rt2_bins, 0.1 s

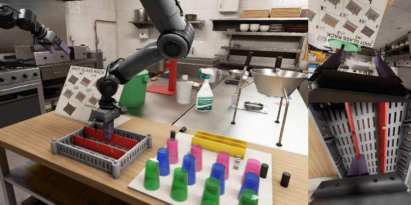R 258 -82 902, 0 0 -100, -100 9 0, 3. L 423 309 1216, 77 0 -64, 0 100 0, 94. Base. Camera -406 -550 1307, 88 36 -31, 38 -92 3

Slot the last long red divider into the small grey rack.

0 128 128 125 128 128 128 255 128 128 128 128 128 128 0 128 128 128
